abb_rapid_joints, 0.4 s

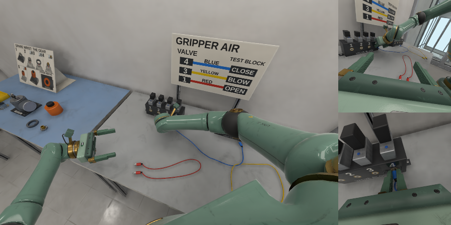R joints 55 22 -88 68 39 -93 -43, 568 -249 54, 55 -51 -67, -68 -74 0, 12. L joints 34 14 -21 50 144 -107 112, 470 84 150, -9 -99 -7, -100 9 0, 110. Torso joints 495. Base. Camera 97 -28 653, 64 -25 -72, -37 -93 0
T_ROB_R: MoveAbsJ [54.9,21.9,-87.6,67.8,39.4,-92.8,-43.0], vmax, fine, tool0;
T_ROB_R: g_MoveTo 11.5;
T_ROB_L: MoveAbsJ [33.7,14.4,-21.4,49.7,143.8,-106.9,111.7], vmax, fine, tool0;
T_ROB_L: g_MoveTo 110.0;
Set_torso [494.9];
Set_base [0.0,0.0,0.0];

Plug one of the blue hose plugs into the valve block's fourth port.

T_ROB_R: MoveAbsJ [54.6,21.9,-87.7,68.0,38.7,-93.4,-42.3], vmax, fine, tool0;
T_ROB_R: g_MoveTo 0.4;
T_ROB_L: MoveAbsJ [33.8,14.3,-21.4,49.6,143.7,-106.9,111.7], vmax, fine, tool0;
Set_base [0.2,-0.1,0.0];
